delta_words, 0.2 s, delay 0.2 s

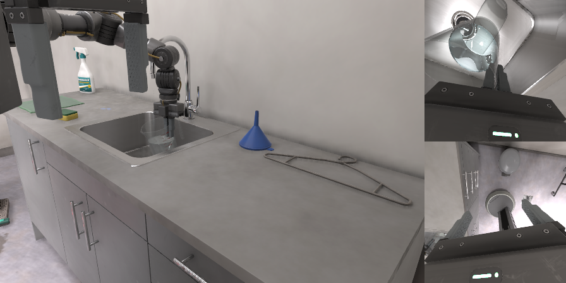R -110 63 303, 0 100 0, -41 0 -91, 110. L -162 399 1121, 0 100 -8, 88 -4 -47, 6. Camera 1317, 0 36 93, 100 -1 0

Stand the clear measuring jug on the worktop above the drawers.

R left 1 near 1 tipaway 0 L right 2 up 25 near 5 tipaway 8 ccw 2 tipright 9 close 6
